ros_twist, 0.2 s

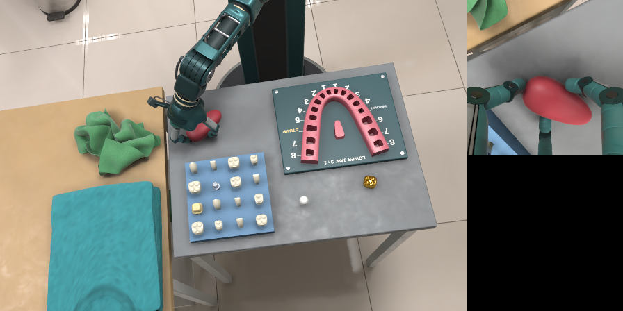R 363 -187 20, -3 2 -100, -69 73 4, 61, tips 0 -38 153, 34 20 152, -34 20 152. Base. Camera 868 64 1110, -36 -13 -92, -3 99 -12

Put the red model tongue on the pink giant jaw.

twist: {linear: {x: 0.000, y: 0.000, z: 0.000}, angular: {x: 0.00, y: 0.00, z: 0.00}}
gripper: {position: 0.042}
thumb: {thumb_x: 0.000, thumb_y: 0.066, thumb_z: -0.021}
index: {index_x: -0.078, index_y: -0.047, index_z: -0.030}
middle: {middle_x: 0.082, middle_y: -0.050, middle_z: -0.030}
cmd_vel: {linear: {x: 0.000, y: 0.000}, angular: {z: 0.00}}
